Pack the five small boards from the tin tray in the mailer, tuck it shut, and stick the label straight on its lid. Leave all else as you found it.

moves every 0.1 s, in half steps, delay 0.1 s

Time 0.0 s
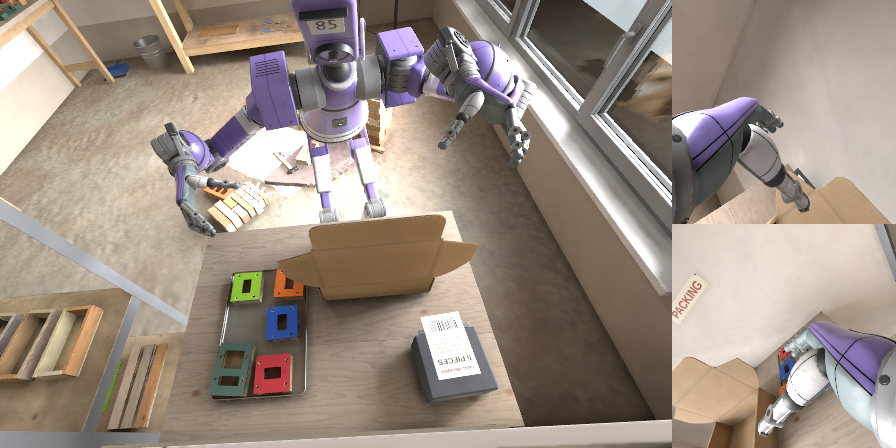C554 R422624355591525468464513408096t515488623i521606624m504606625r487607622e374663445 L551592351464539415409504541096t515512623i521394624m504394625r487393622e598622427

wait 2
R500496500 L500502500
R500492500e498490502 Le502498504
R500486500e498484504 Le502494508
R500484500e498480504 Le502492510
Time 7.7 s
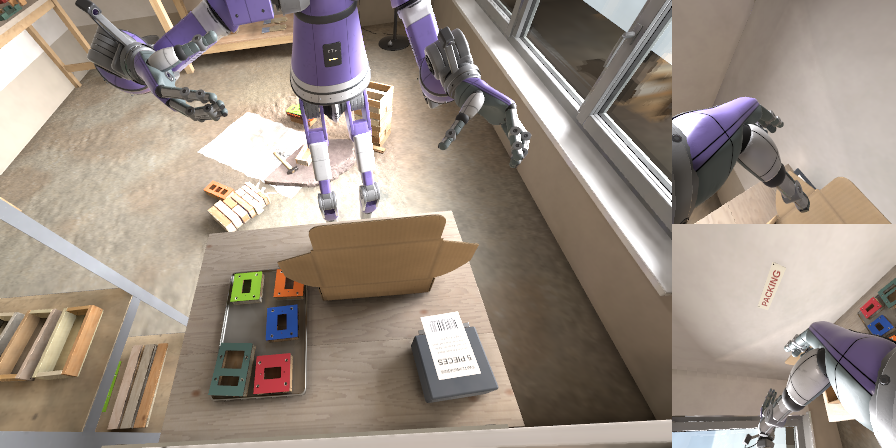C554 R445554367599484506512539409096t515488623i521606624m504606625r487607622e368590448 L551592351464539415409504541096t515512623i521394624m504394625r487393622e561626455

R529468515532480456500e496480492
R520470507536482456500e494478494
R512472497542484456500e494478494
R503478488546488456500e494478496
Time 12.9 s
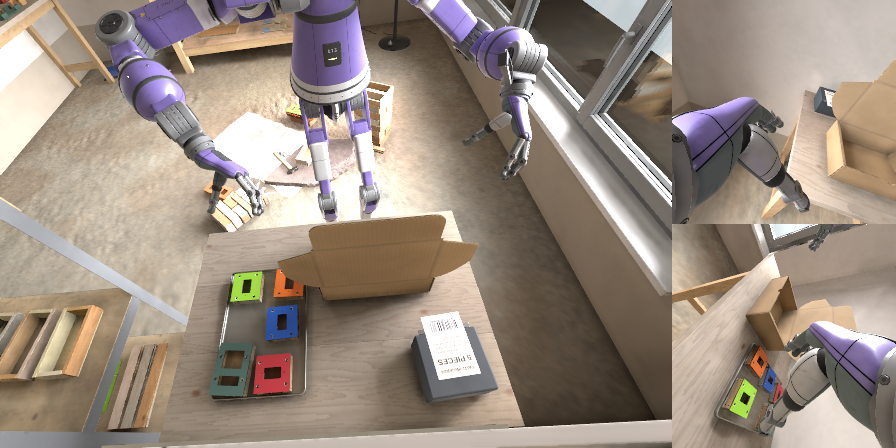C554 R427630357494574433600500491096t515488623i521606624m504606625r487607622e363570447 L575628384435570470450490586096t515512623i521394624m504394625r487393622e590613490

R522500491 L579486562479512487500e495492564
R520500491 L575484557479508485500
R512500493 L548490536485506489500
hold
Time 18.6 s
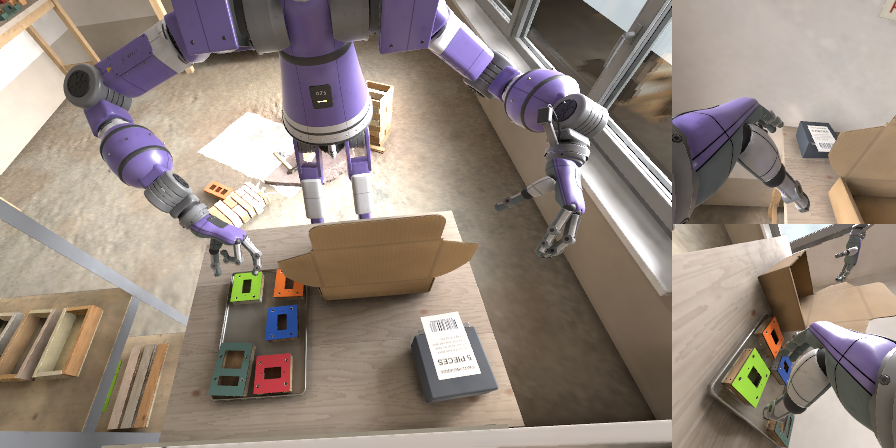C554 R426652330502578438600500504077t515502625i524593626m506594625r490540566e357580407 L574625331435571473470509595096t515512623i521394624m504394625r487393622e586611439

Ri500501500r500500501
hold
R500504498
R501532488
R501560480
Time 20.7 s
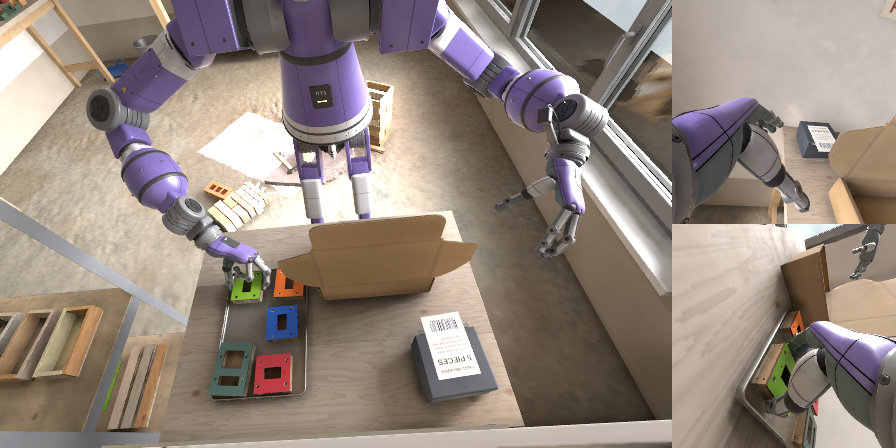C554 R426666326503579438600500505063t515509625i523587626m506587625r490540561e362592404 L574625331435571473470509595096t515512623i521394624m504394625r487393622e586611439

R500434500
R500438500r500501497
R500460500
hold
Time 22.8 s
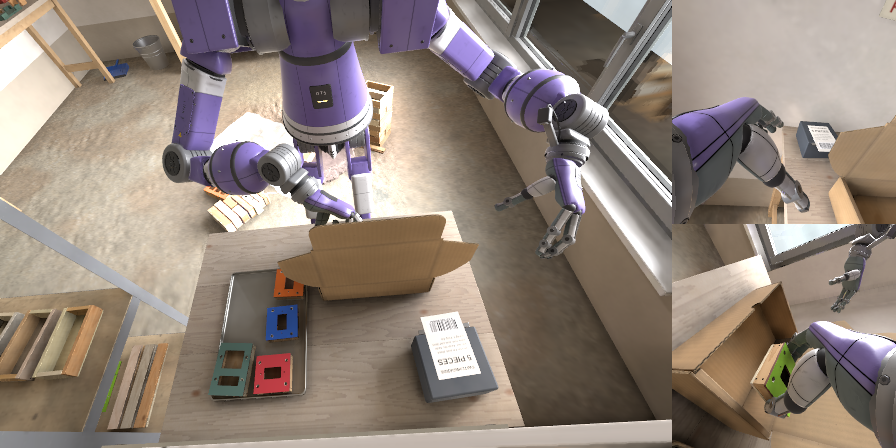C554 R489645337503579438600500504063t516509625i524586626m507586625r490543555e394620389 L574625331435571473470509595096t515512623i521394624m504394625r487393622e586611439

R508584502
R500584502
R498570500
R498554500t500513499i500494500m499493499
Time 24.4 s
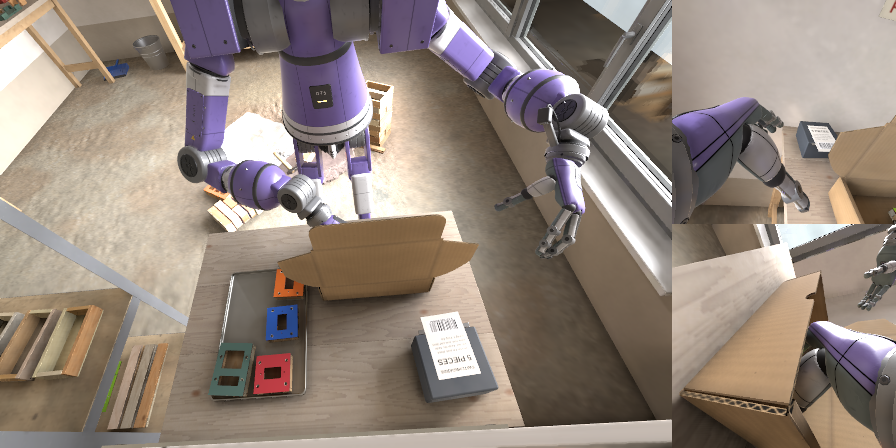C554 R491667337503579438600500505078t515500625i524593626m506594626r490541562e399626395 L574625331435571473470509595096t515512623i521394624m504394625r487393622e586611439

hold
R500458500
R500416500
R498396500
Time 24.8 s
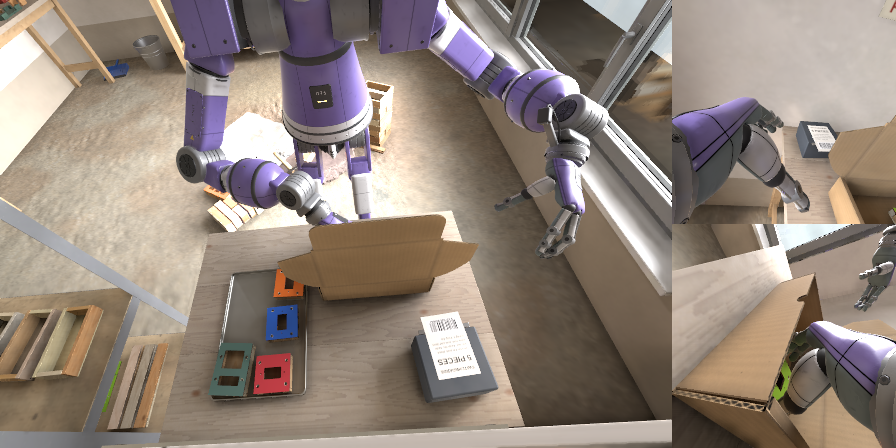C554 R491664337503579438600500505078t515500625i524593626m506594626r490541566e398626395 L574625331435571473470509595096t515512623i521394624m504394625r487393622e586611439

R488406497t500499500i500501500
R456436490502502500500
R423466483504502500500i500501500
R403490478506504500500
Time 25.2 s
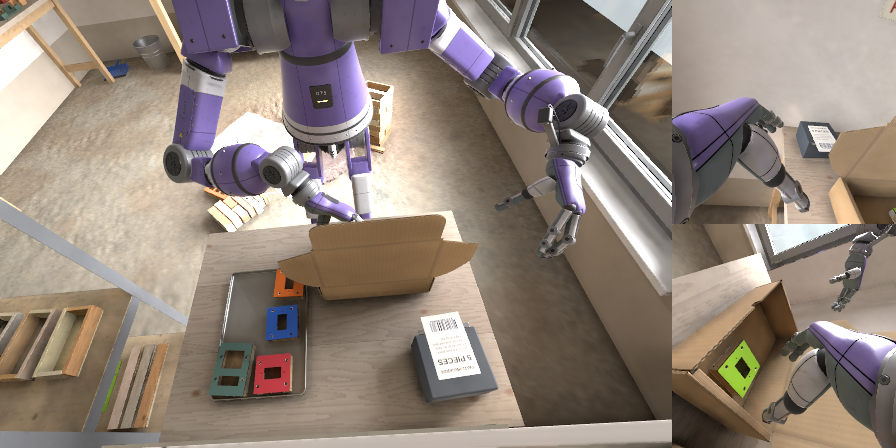C554 R485644336503579439600500504080t515499625i524594626m506594626r490541566e395620389 L574625331435571473470509595096t515512623i521394624m504394625r487393622e586611439

R399498478
R401504480504502500500
R401510482506504500500
R420532493506504500500
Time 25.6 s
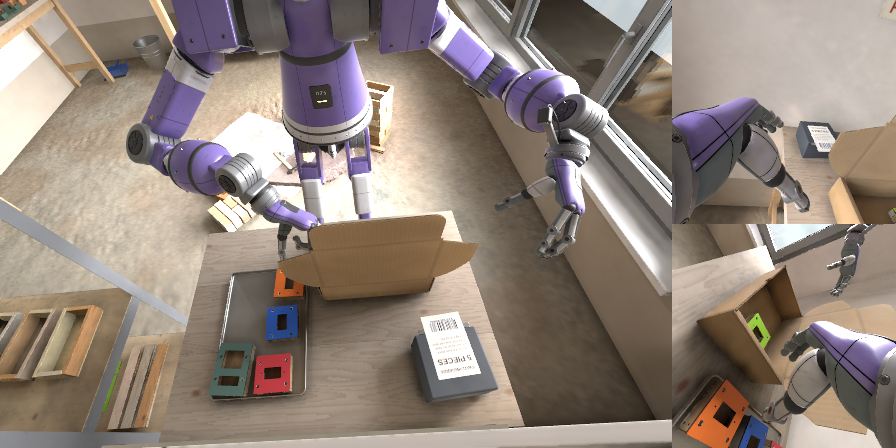C554 R464644332502581442600500502080t515499625i524594626m506594626r490541566e377609393 L574625331435571473470509595096t515512623i521394624m504394625r487393622e586611439

R438552503504504502500
R468540507
hold
R500502500
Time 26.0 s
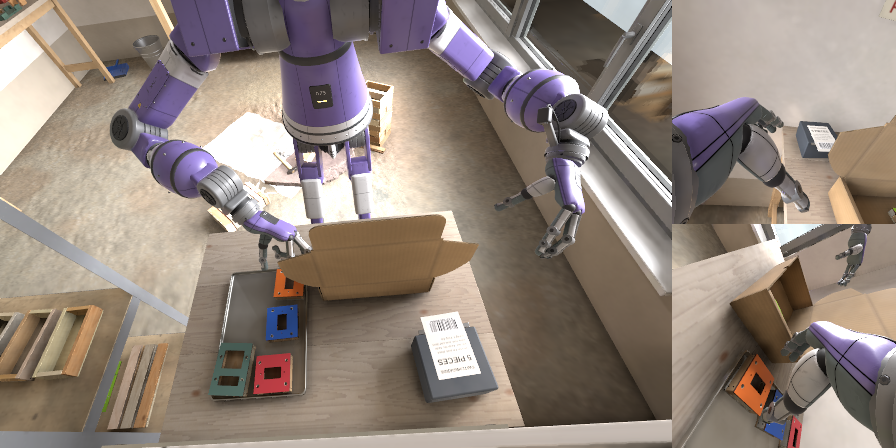C554 R453651332500583444600500500080t515499625i524594626m506594626r490541566e369603399 L574625331435571473470509595096t515512623i521394624m504394625r487393622e586611439

hold
hold
hold
R500532490
R501562482
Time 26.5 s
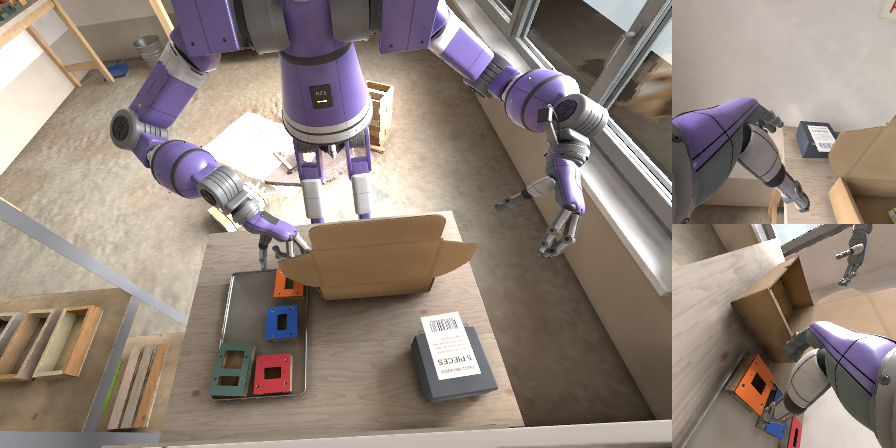C554 R453652331500582443600500500080t515499625i524594626m506594626r490541566e369603399 L574625331435571473470509595096t515512623i521394624m504394625r487393622e586611439

R501570480
R499558482
R500534490
R500512498
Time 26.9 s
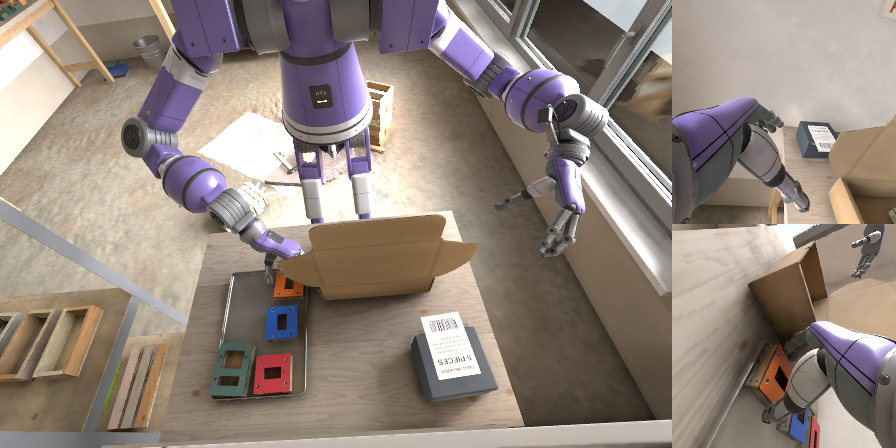C554 R453666327500583444600500500080t515499625i524594626m506594626r490541566e373607398 L574625331435571473470509595096t515512623i521394624m504394625r487393622e586611439

hold
Rt500502500i500498500m500498500
Rt500507500i500493500m500492500
Rt500511500i500490500m500490500
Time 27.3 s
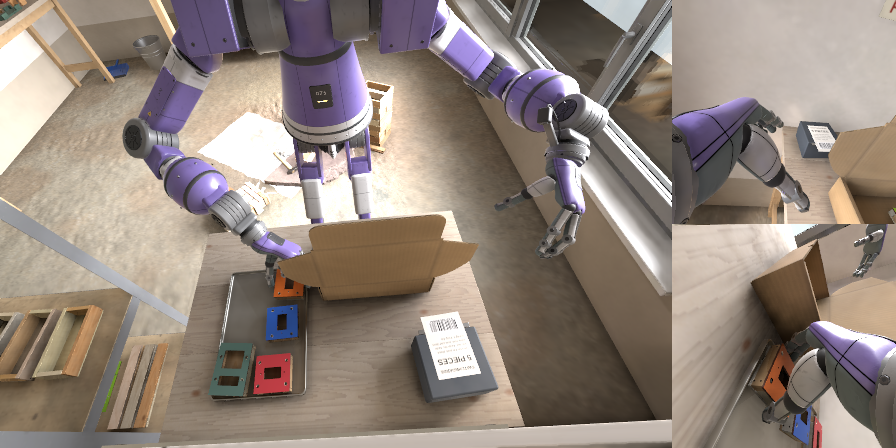C554 R453666328500583444600500500078t515500625i524593626m506593626r490541566e374608398 L574625331435571473470509595096t515512623i521394624m504394625r487393622e586611439

Rt500501500i500501500m500501500
Rt500503500i499500500m500501499r500500499
Rt500504500i499500500m500500499r500500497
R500496500t500509500i500494500m500495499
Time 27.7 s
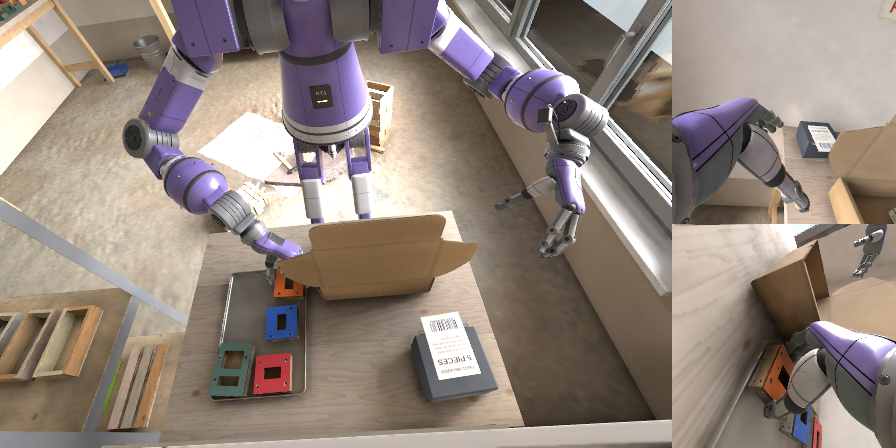C554 R453666328500583444600500500071t515504625i524591626m506590625r490541565e374608398 L574625331435571473470509595096t515512623i521394624m504394625r487393622e586611439

R500472498t500510500i500492500m500493500r500500497
R500448498t501511500i500492500m500492500r500500497
R500434500t501513500i500494500m500490500
R500440502502500500500t501515499i500493500m500490499r500501497
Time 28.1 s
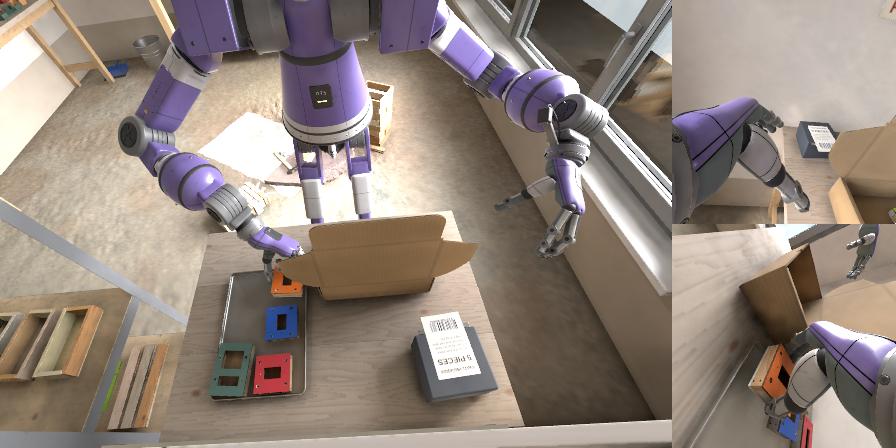C554 R453659327500582443600500500065t515507625i524586625m506588625r490541561e373606397 L574625331435571473470509595096t515512623i521394624m504394625r487393622e586611439

R500462500t500516499
Rt500517499i499493500m500489499r500501497
hold
R500500500
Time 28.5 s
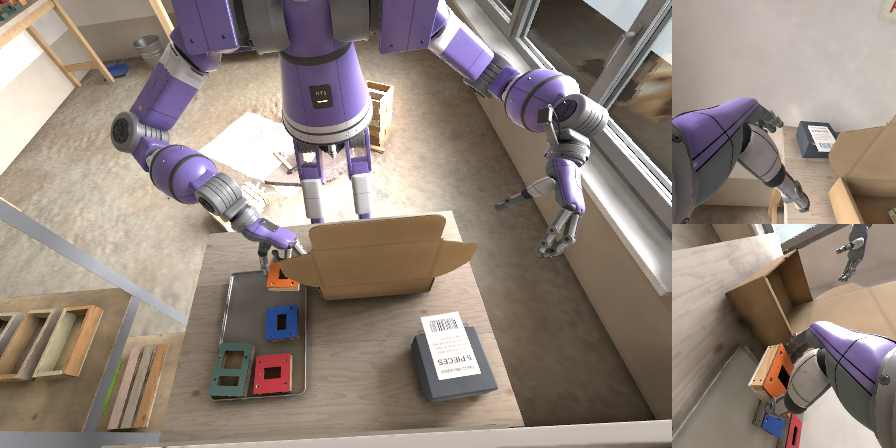C554 R453652327500583444600500500064t516508625i524586626m506587626r490542558e371603396 L574625331435571473470509595096t515512623i521394624m504394625r487393622e586611439

R502494506m500489498r500501499
R505474530
R514452555500498500500
R542452554500496500500
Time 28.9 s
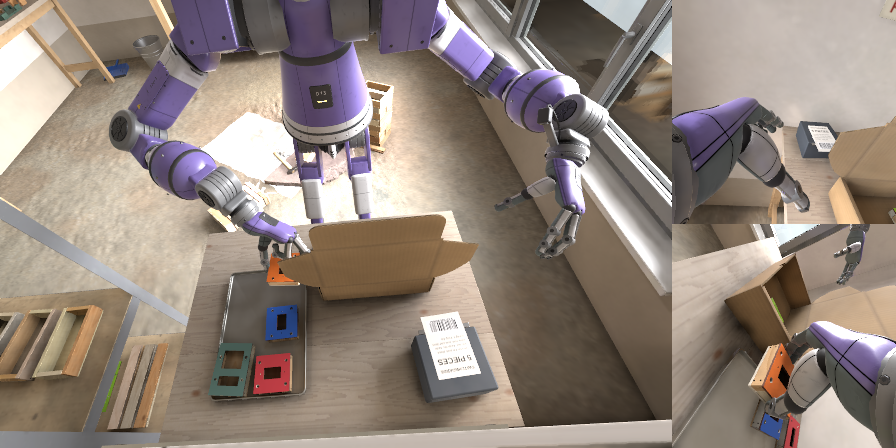C554 R454649331500583444600500500064t516508625i523586626m507587626r490543556e370602397 L574625331435571473470509595096t515512623i521394624m504394625r487393622e586611439

R571464535
R591482514500498500500
R598492502500496500500
R598498496
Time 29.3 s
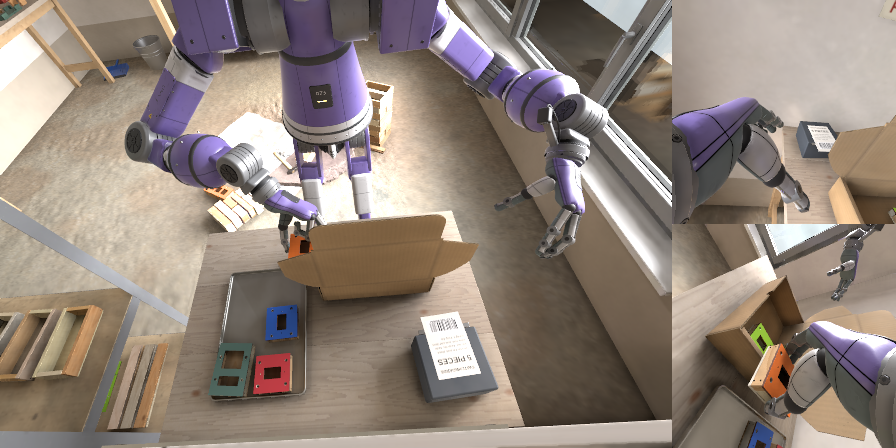C554 R469642338501583444600500502064t516508625i523586626m507587626r490543556e376608394 L574625331435571473470509595096t515512623i521394624m504394625r487393622e586611439

R596500496
R582518495500498500500
R568538497
R538560498
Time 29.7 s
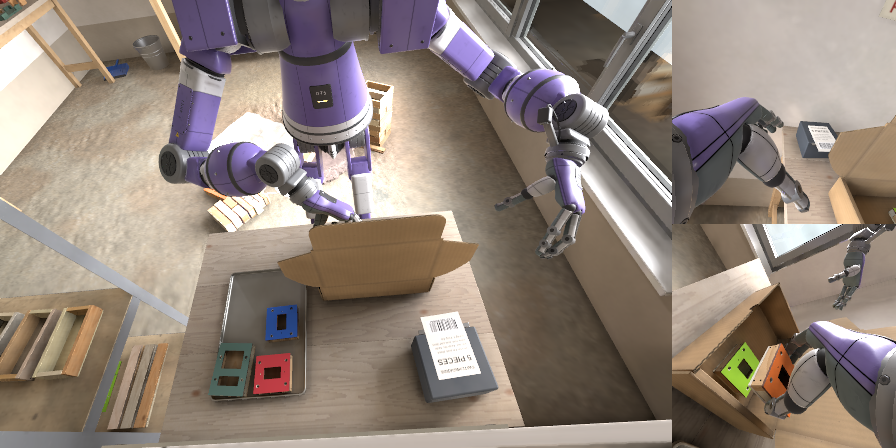C554 R488645337502583444600501504064t516508625i523586626m507587626r490543556e394618386 L574625331435571473470509595096t515512623i521394624m504394625r487393622e586611439

R512572501
R500566502
R498546502t499513499i500495500m500492499
R498524500t500504500i500498500m500497500
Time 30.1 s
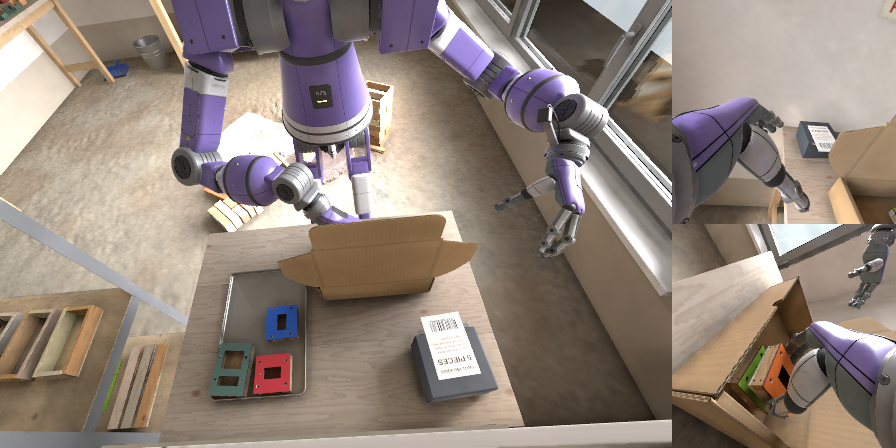C554 R491658337502583444600501504064t516508625i523586626m507587626r490543556e399623389 L574625331435571473470509595096t515512623i521394624m504394625r487393622e586611439

R498510500t500499500i500501500m500501500
Rt500499500i500502500m500501500
R500500500t500499500i500502500m500502500
Rt500498500i500503500m500502500
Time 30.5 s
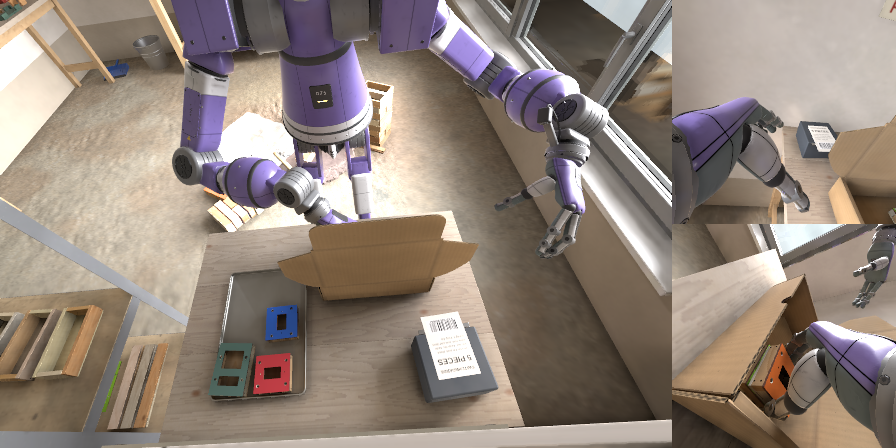C554 R491660337502583444600500504068t515505625i523587626m507589626r490543556e398623390 L574625331435571473470509595096t515512623i521394624m504394625r487393622e586611439

Rt500495500i500505500m500505500r500499501
Rm500504500r500499505
Ri500503500m500502500r500499505
Rr500499506
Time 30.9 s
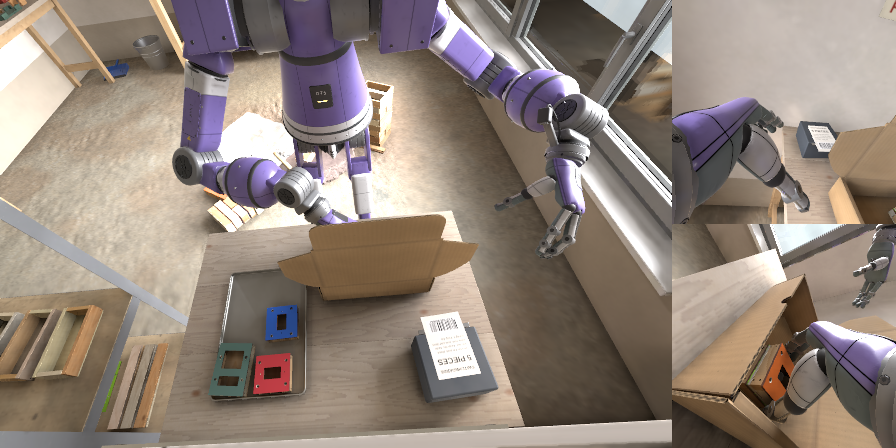C554 R491660337502583444600500504077t515501625i524592626m507593626r490542559e399623390 L574625331435571473470509595096t515512623i521394624m504394625r487393622e586611439

Rr500499505
Rr500499504
hold
hold
R500456500
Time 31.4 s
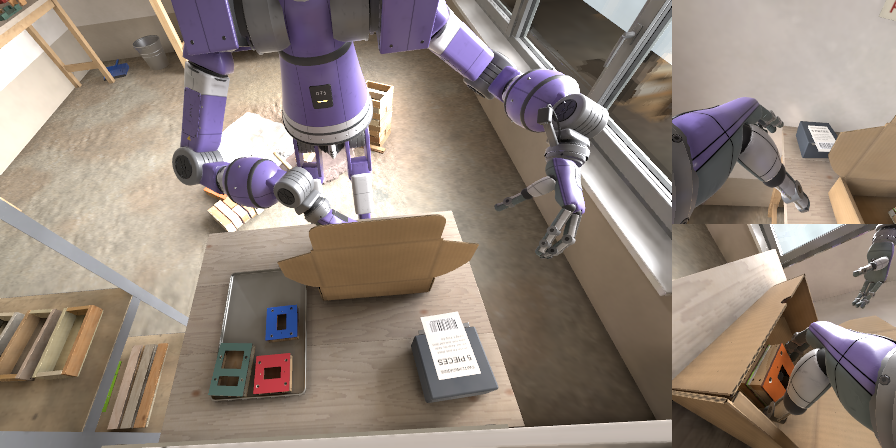C554 R491660337502583444600500504078t515500625i524593626m507593626r490540566e399623390 L574625331435571473470509595096t515512623i521394624m504394625r487393622e586611439

R496416500500500498500t500499500i500501500m500501500
R474414505504508494500
R447444512510518492500
R425470517514526489500
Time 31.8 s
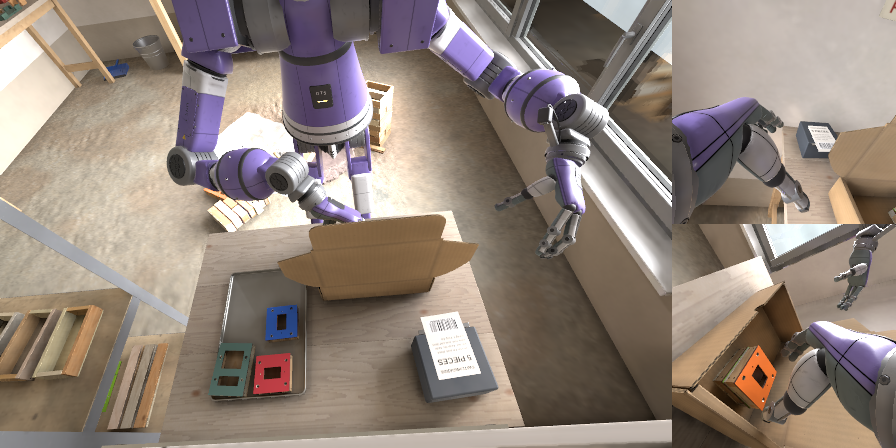C554 R489647337503583445600498502079t515500624i524593626m507594626r490540566e396621387 L574625331435571473470509595096t515512623i521394624m504394625r487393622e586611439

R415490518515530487500
R411498518517532487500
R409500518517532487500
R413500516515530487500
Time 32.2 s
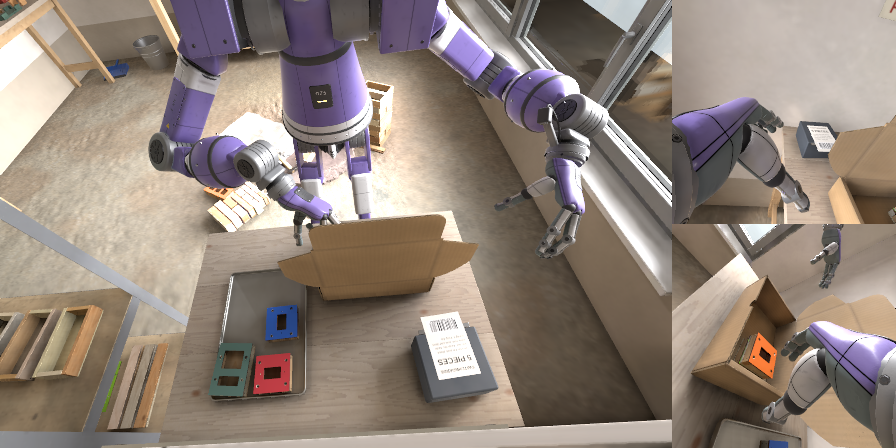C554 R472643341500589454598490481080t515499624i524594626m507594626r490540566e382616398 L574625331435571473470509595096t515512623i521394624m504394625r487393622e586611439

R415500514515530487500
R422502505517530487500
R430502493517530487500
R443504480515532487500
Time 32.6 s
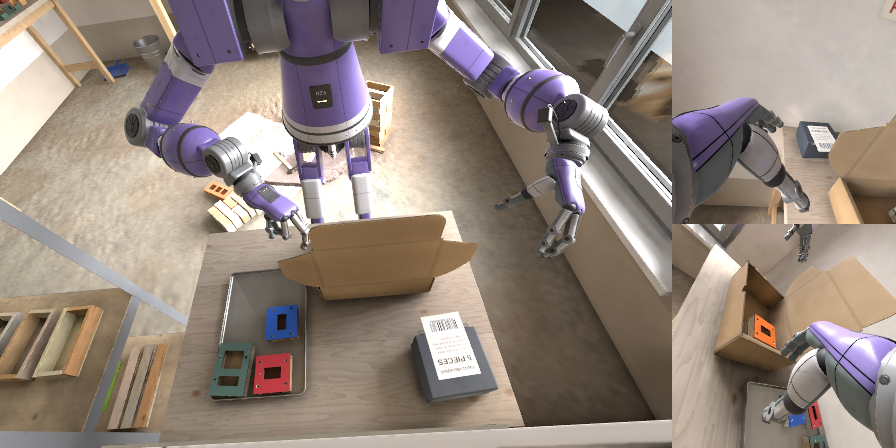C554 R454644344500594465590484458080t515499624i524594626m507594626r490540566e369606409 L574625331435571473470509595096t515512623i521394624m504394625r487393622e586611439

R453504468515532485500
R466506455517530485500
R476506441517530487500
R489506425515530487500
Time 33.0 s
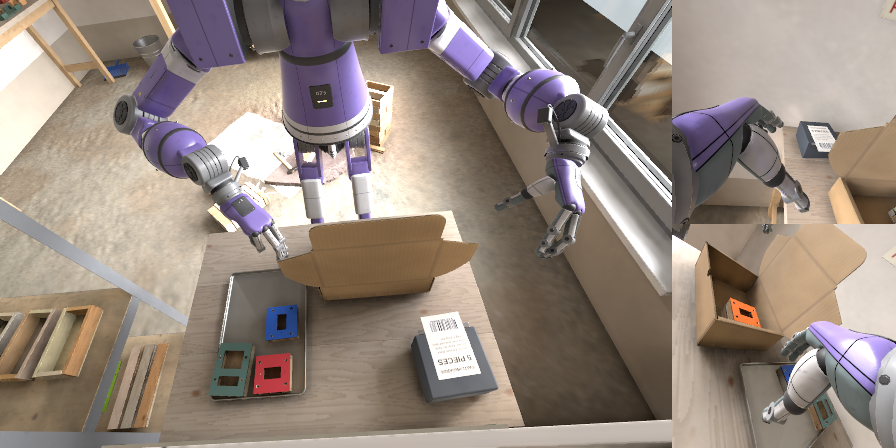C554 R444645338504597476576481437080t515499624i524594626m507594626r490540566e365602412 L574625331435571473470509595096t515512623i521394624m504394625r487393622e586611439

R498508416515532487500
R504508410515532487500
R506508406515530487500
R506510406515530487500
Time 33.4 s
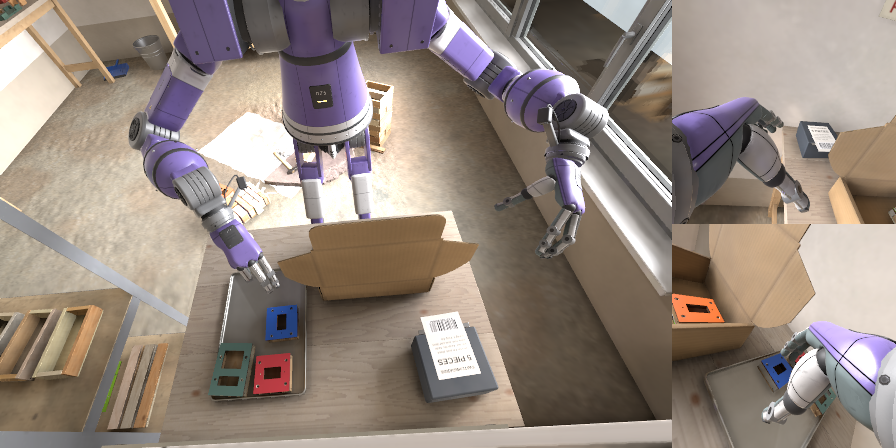C554 R443646322510598485558483420080t515499624i524594626m507594626r490540566e374610403 L574625331435571473470509595096t515512623i521394624m504394625r487393622e586611439

R504510408515530487500
R504508408515532487500
R506508408515532487500
R506510408515530487500
